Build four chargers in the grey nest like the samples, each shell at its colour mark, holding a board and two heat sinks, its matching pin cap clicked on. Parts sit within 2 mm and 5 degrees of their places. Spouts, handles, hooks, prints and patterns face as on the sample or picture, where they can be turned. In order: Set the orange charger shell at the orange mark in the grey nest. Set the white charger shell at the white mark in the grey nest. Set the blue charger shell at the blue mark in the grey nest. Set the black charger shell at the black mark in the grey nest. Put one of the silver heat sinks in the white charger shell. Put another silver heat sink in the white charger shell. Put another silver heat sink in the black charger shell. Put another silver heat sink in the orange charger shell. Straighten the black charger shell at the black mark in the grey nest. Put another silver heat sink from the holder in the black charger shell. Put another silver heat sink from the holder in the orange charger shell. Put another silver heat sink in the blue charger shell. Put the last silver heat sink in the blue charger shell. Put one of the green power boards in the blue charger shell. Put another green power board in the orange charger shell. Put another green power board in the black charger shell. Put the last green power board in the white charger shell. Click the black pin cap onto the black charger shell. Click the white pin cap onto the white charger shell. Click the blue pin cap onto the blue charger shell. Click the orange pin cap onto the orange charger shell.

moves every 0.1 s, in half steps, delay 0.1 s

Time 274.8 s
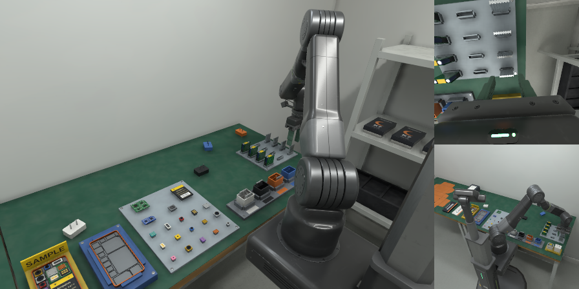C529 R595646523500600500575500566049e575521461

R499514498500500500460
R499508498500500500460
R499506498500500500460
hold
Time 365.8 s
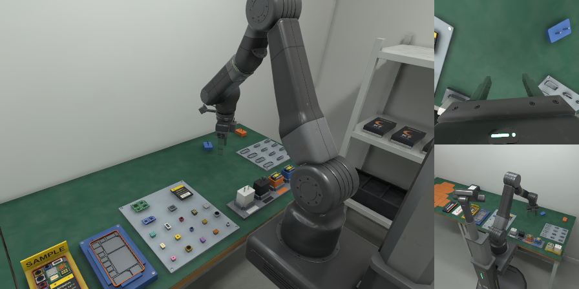C529 R514639492500600500517500599068e535509434

R466512596503468501500
R469512597503468501500
R468514595500468500500
R469518588500470500500
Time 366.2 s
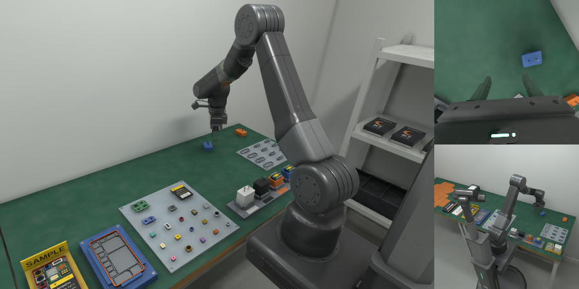C529 R506642514500600500492500600068e530520447

R475520577503474501500
R482520551503482501500
R491518527
R495510509500496500500
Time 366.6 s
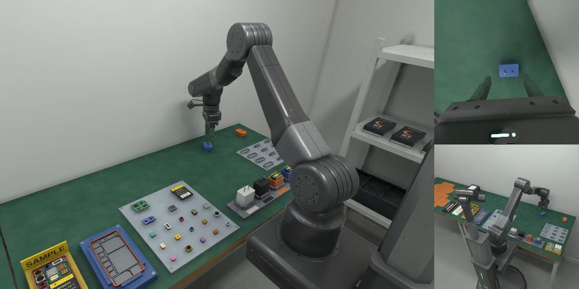C529 R501647528500600500476500597068e526532458

hold
R501498497
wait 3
R501498497
hold
R500498496
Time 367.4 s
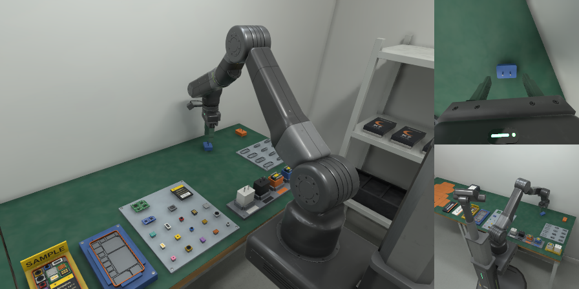C529 R501648529500600500475500597068e525533459

hold
R501498497
hold
R502502499500502500500
R501512497
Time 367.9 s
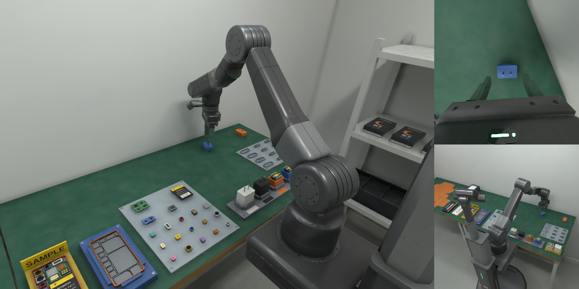C529 R501648529500600500475500597068e525533459

R499526498503504501500
R499538498503506501500
R499538498500506500500
R500528500500504500500
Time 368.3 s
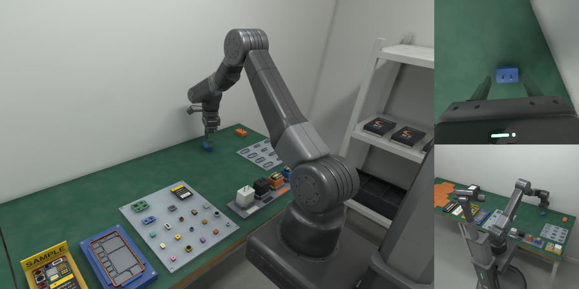C529 R501655529500600500478500598068e524536460

R502518499500502500460
R501510497500502500460
R499504498500500500460
R499500498500500500460
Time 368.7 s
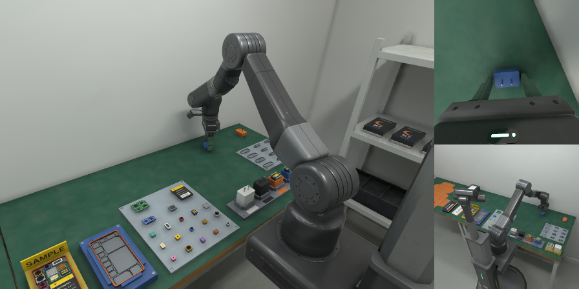C529 R501659529500600500480500598052e523539462

R501500497500500500490
R501500497500500500490
R502500499500500500490
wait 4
R501488497
R505472496500502500500
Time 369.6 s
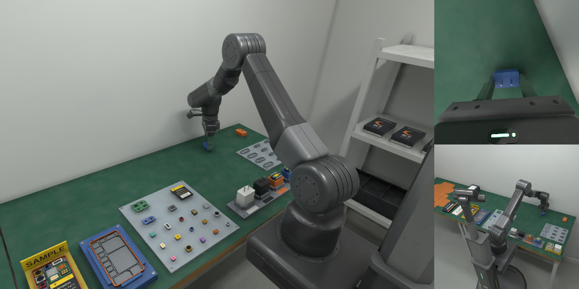C529 R501658529500600500480500598051e523539462

R518452487500506500500
R536438474499514498500
R558442459497522499500
R572456447496528497500
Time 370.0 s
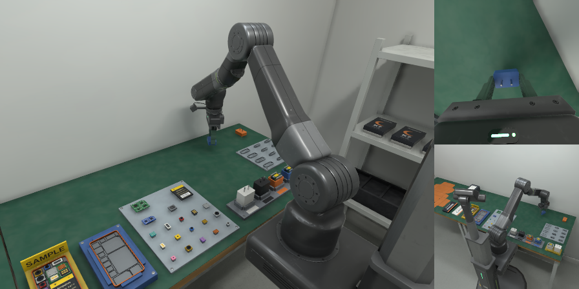C529 R506648525500600500487500599051e527532458

R581470443496530495500
R585480441496532495500
R586486439495532498500
R586486439495532498500
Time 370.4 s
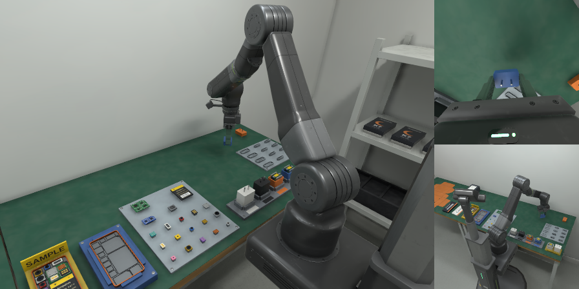C529 R524642513502600496511503599051e536520451

R584486440496532495500
R584486440496532495500
R584488440494532496500
R586488439494534496500
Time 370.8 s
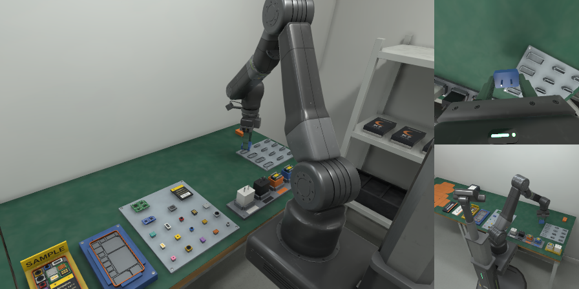C529 R543640500502600493535506594051e546511445

R586486439496534495500
R584486440496532497500
R584488440496532497500
R584490440496532495500
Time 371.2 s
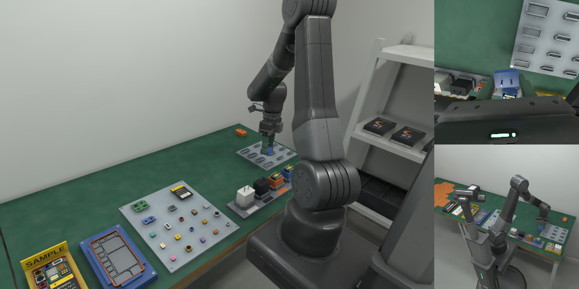C529 R562637487502599489557508581051e556505439

R578494445496528495500
R566500453496526497500
R545508465496518497500
R524510480497510499500
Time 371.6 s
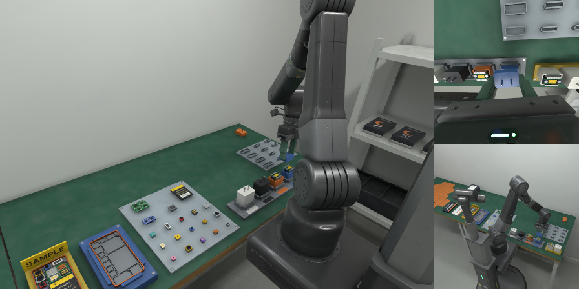C529 R578637476501599485573509567051e565502434

R509508491
hold
hold
hold
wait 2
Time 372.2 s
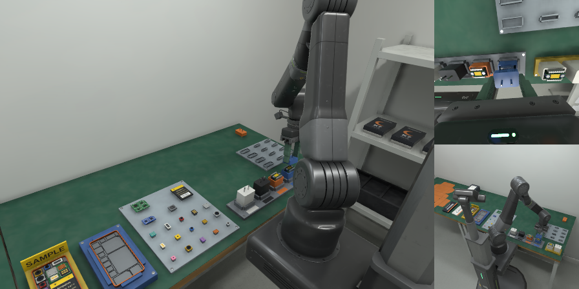C529 R580638475501599485575510565051e567502435

R498500501
hold
hold
hold
R501504497
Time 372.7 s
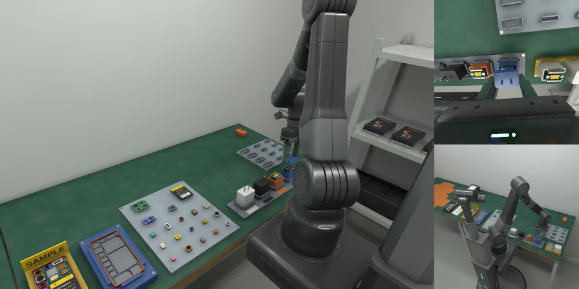C529 R579638475501599485575510565051e567502436

R502510495
R502514495501500497500
R503514496
R501514497
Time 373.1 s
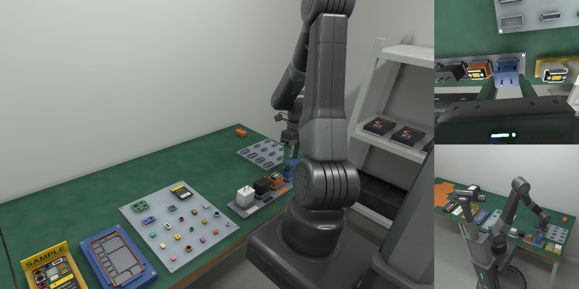C529 R580641474502599485575509565051e566503437

R502514499
R499512498
R498508496
R499502494
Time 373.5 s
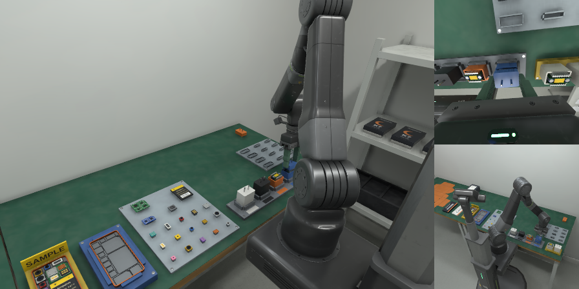C529 R580644474502599485575509565051e566505440

hold
R500500496510500502500
R500502496517500503500
R500504496521500501500
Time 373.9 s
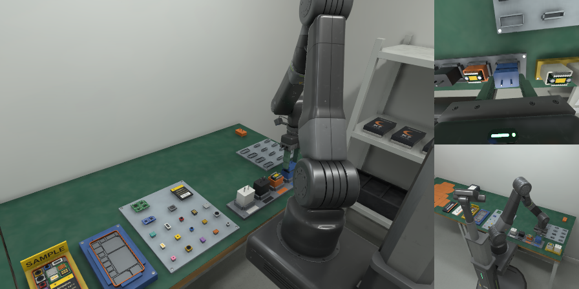C529 R580644474501599489575506566051e566504439

R500504500519500502500
R498506501512500501500
R500506500
R499504498
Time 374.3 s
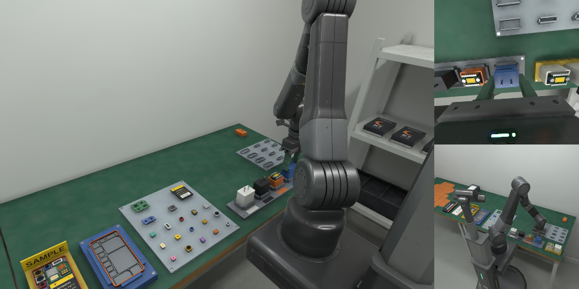C529 R580646474500600500575500566051e567503437

R499502498
R499500498
hold
hold
R499506498
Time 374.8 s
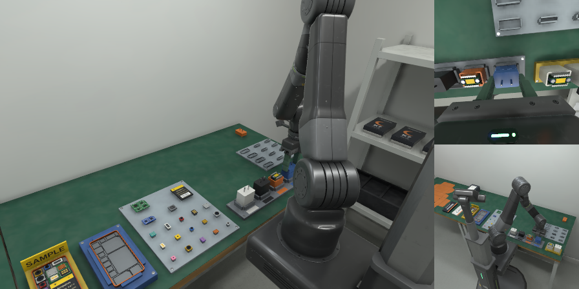C529 R580646474500600500575500566051e567503438

R499514498
R499520498
R499524498
R499526498
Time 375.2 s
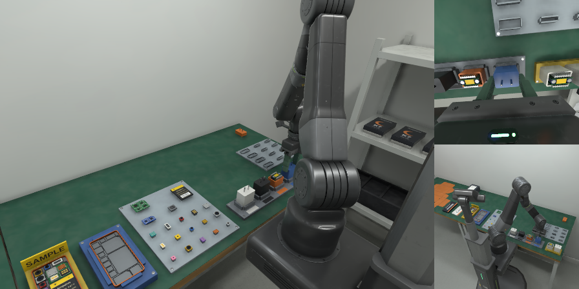C529 R580647474500600500575500566051e566504439

R499524498
R499516498
R499508498
R499498498
R499490498
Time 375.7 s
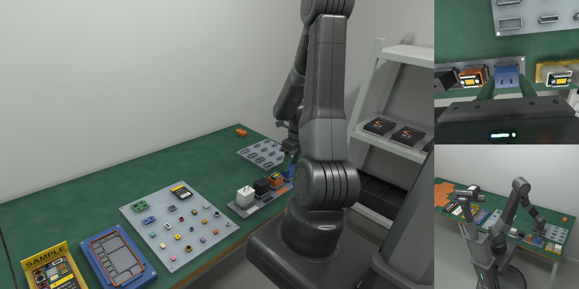C529 R580647474500600500575500566051e567504438

R499490498
hold
hold
R499502498
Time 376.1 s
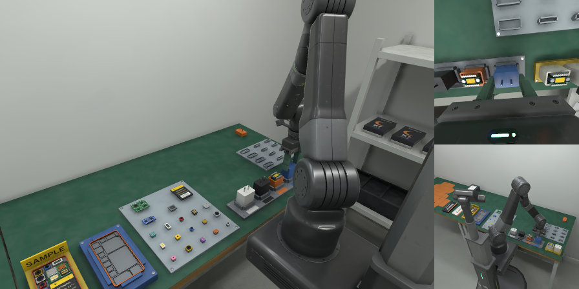C529 R580646474500600500575500566051e567503437

R499506498500500500512
hold
hold
hold
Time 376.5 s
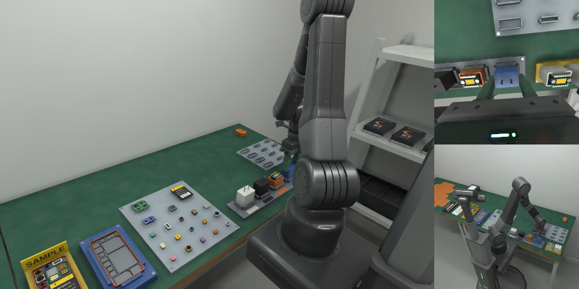C529 R580647474500600500575500566055e566504438

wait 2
R501498497
R501488497
R499474498
R498454501
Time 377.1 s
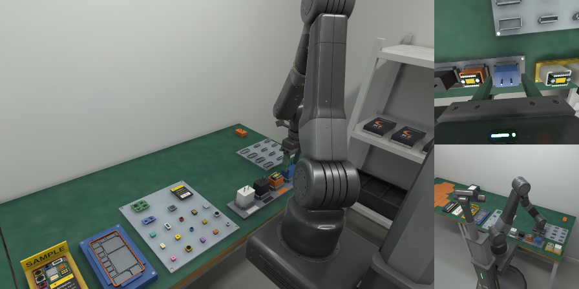C529 R580646474500600500575500566063e567503437

R496442506500496500505
R487450528500486500500
R479468552500476500500
R471488569500468500500
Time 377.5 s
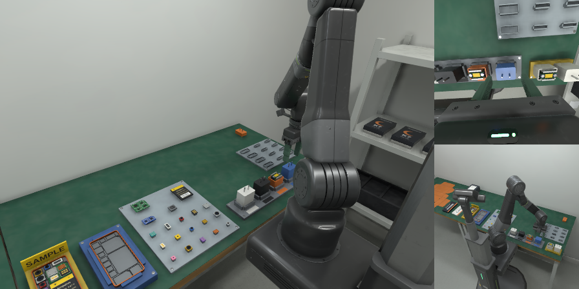C529 R579635477500600500572500569063e567499428

R468500576500466500500
R467506578500464500500
R467508578500464500500
R468510577501464502500
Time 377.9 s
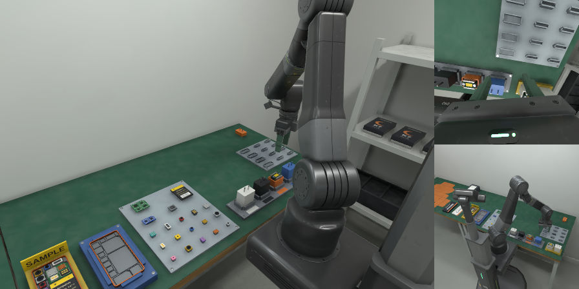C529 R572634493500600500552500585068e564503436

R468510577503464501500
R468510577502464499500
R467510578500464500500
R468510577501464502500
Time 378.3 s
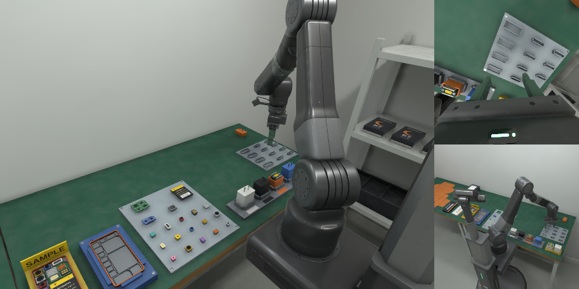C529 R565636510500600500527500596068e560510447

R468508576503464501500
R468508576502464499500
R468508577500464500500
R468508577501466502500
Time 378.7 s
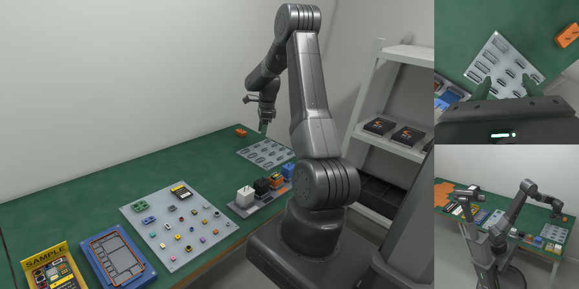C529 R558639528500600500499500600068e556519458

R468508577503466501500
R468508576502464499500
R468510576502464499500
R468510577501464502500
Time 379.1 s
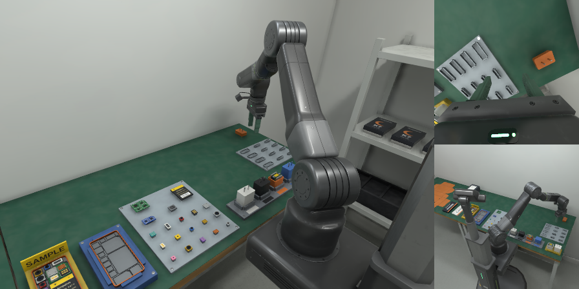C529 R551641545500600500472500596068e552531468

R468510577501464502500
R469514570502468499500
R474518561502472499500
R482520542501480502500
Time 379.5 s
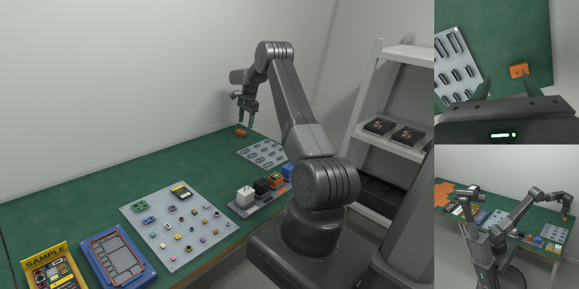C529 R544644562500600500448500585068e548547478

R491518522501488502500
R496508506
hold
hold
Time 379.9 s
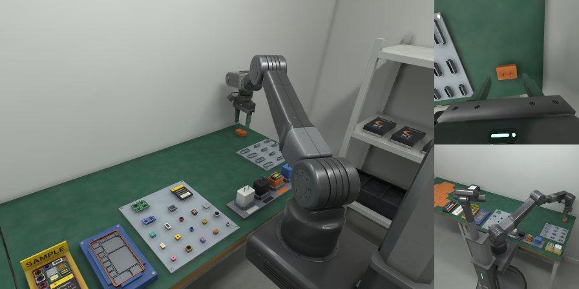C529 R542648569500600500439500579068e547557482

hold
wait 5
R501506497
R501518497500498500500
R502532499500496500500
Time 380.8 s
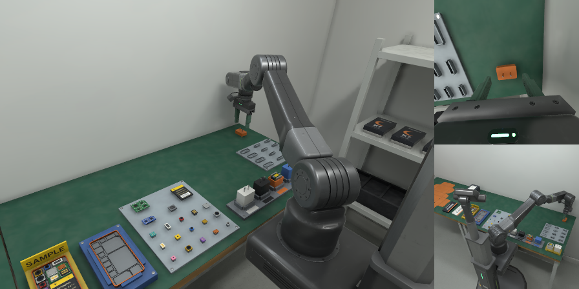C529 R542648569500600500440500580068e547557482

R502538499502494499500
R502534499
R501524497500496500460
R501514497500498500460
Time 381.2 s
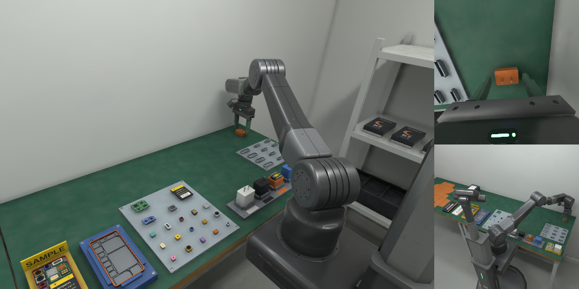C529 R542656569500600500437500578068e546561483

R501506497500500500460
hold
R501500497500500500460
R499498498500500500490
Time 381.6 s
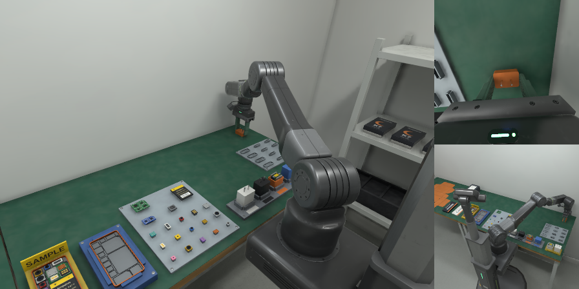C529 R542659569500600500436500577051e546562484

R499498498500500500490
R499498498502500499490
hold
hold
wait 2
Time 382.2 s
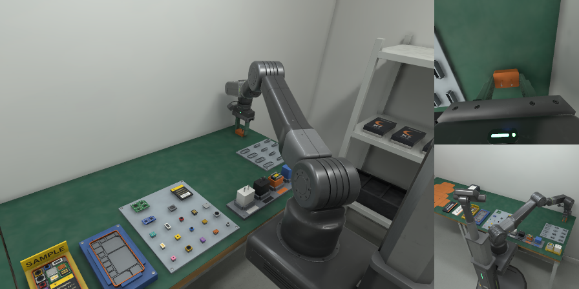C529 R542658569500600500436500577051e546562484

hold
R501486497
R503470492500502500500
R505448473500510500500
R510436451497520499500
R515440429497528499500
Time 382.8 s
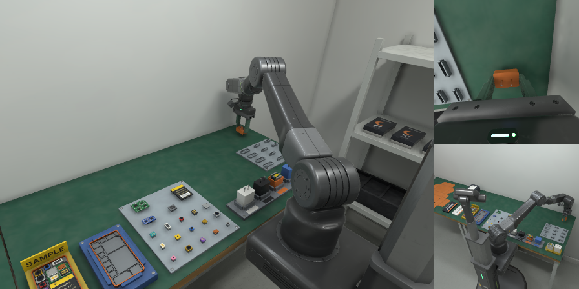C529 R543653567500600500439500579051e547556482

R517460414496534497500
R518476407496538495500
R518484405496538495500
R518488405496536497500
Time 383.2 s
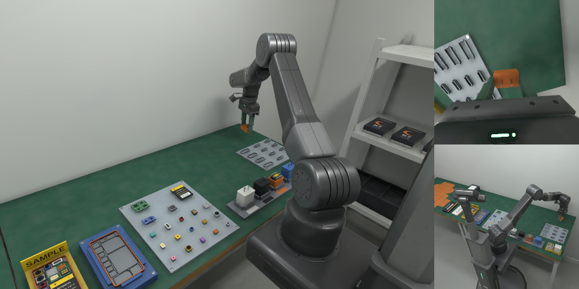C529 R546644550502600498460503592051e549537472

R518488405496536497500
R519488406496538495500
R519488406496538495500
R518488405496538497500
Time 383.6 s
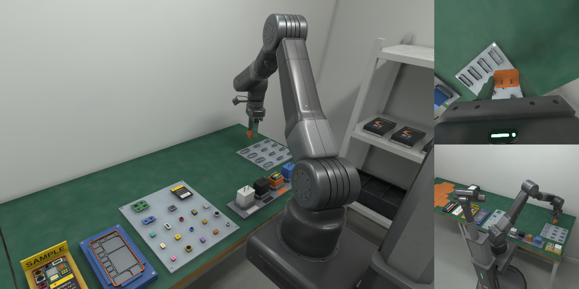C529 R550641530503600495488505599051e551524461

R517488405498538496500
R518488407498538496500
R518490407496536497500
R519490406496536497500
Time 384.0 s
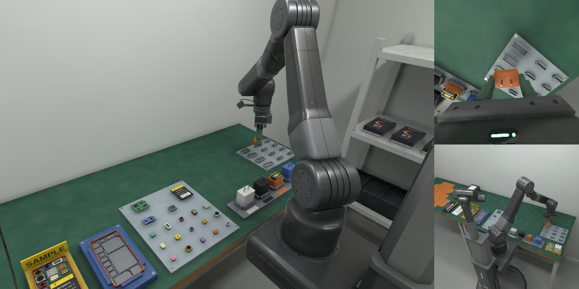C529 R554639509504600492517507598051e553513450

R518488405496538495500
R517488405496538495500
R517488405496538497500
R518490407496538497500
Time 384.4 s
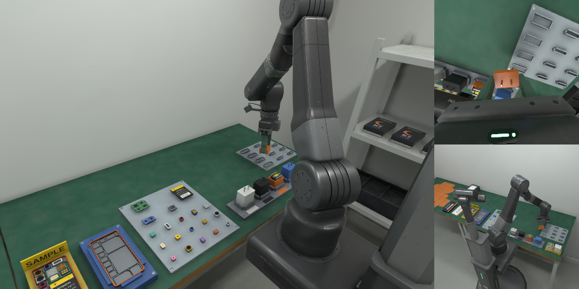C529 R558637489504599489544508589051e555505439

R518492407496536497500
R516496413496534497500
R516502422496530497500
R512508446497522499500
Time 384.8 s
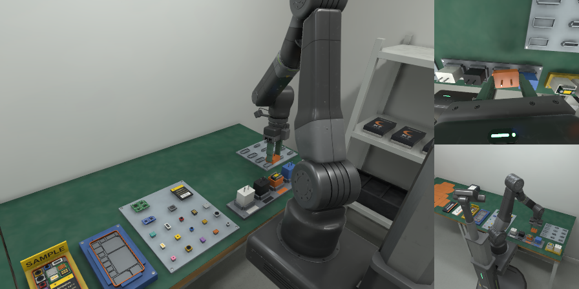C529 R562636469502599486567509574051e558499428

R505512469497512499500
R502510486499506498500
hold
hold
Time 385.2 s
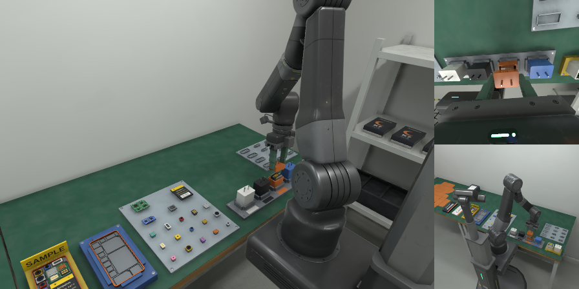C529 R564638461502599484575509565051e559499426

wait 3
R500500500
hold
R500500500
hold
hold
R501506497
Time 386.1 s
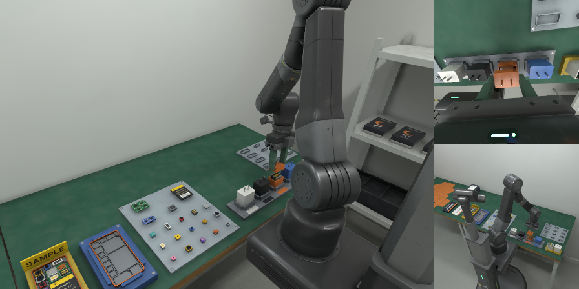C529 R564638462502599485575509565051e559499427

R503512496
R505514496
R505514496
R501516497
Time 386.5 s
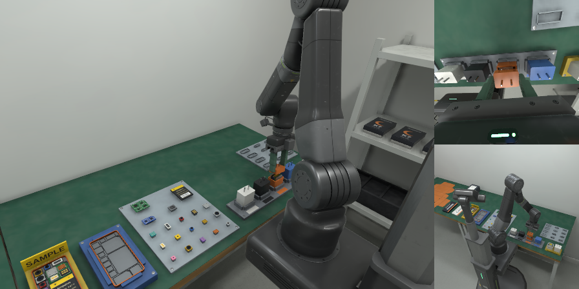C529 R565641461502599485575509565051e558500429

R499516498
R499512498
R500506496
R501502493
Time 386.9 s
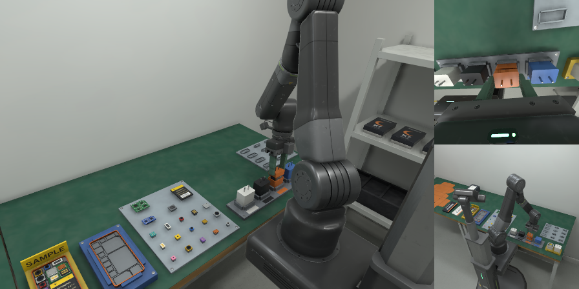C529 R565644461502599485575509565051e557501432

R499500494503498501500
R500500496510498502500
R501502497516500501500
R499504498519500502500
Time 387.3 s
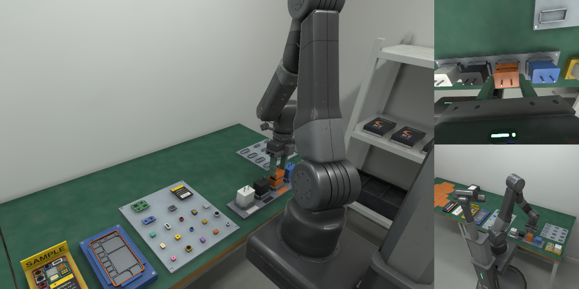C529 R565644460501599489575506566051e557501431

R498504501519500502500
R501506502512500501500
R500508500504500500500
R500506500
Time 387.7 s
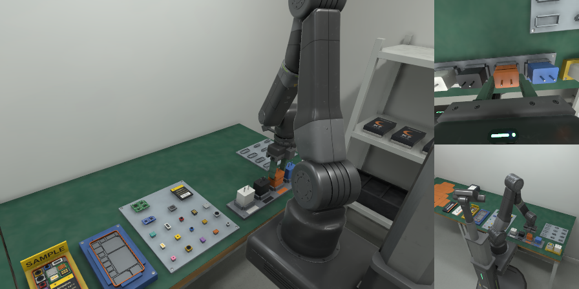C529 R565646460500600500575500566051e557500429

hold
hold
hold
R499506498
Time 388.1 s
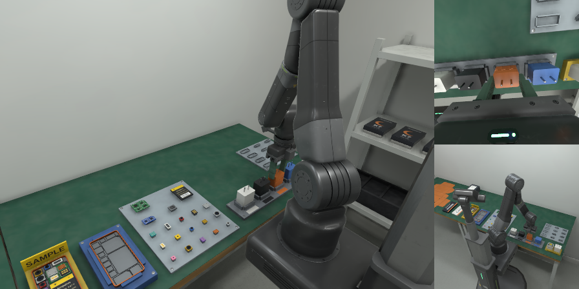C529 R565646460500600500575500566051e557501430

R501514497
R501520497
R499526498
R499526498
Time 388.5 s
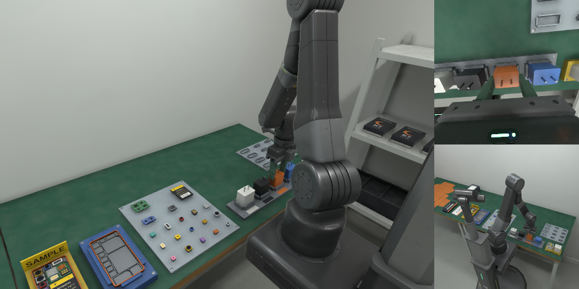C529 R565647460500600500575500566051e557501431

R499524498
R499516498
R499508498
R499498498
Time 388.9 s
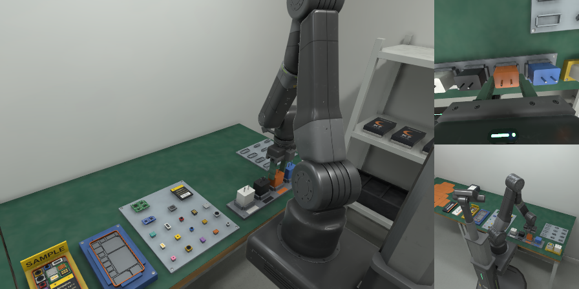C529 R565647460500600500575500566051e557501431

R499490498
hold
R502494499
hold
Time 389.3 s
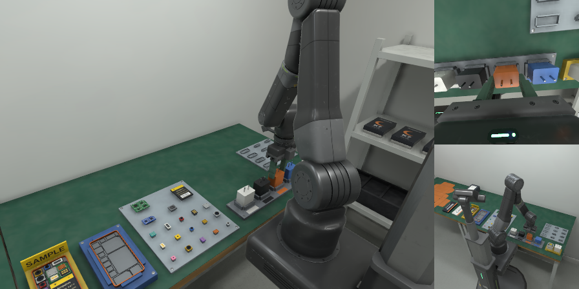C529 R565646460500600500575500566051e557500429

hold
R499502498
R499506498500500500512
R499506498
